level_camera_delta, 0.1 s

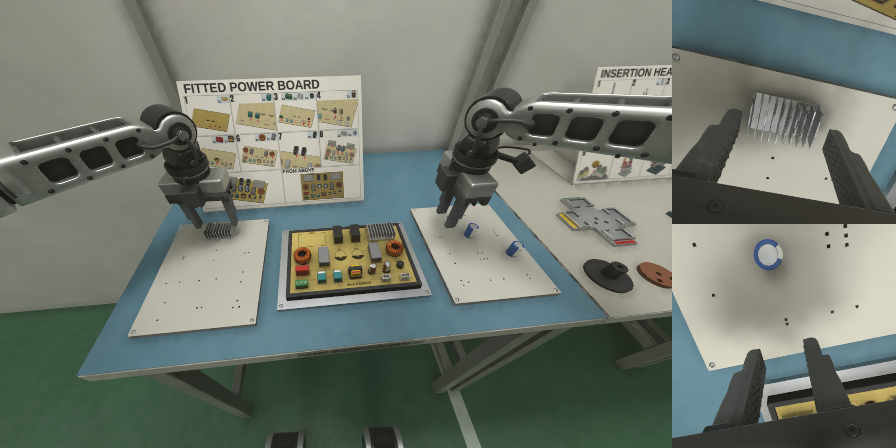R 234 352 369, 0 100 0, 10 0 -99, 32. L -266 378 378, 0 100 0, 100 0 10, 68. Base. Head -2 46. Camera 429, 0 72 70, 100 0 0

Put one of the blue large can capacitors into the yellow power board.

R544506502500500500500 L500500500 B500500500
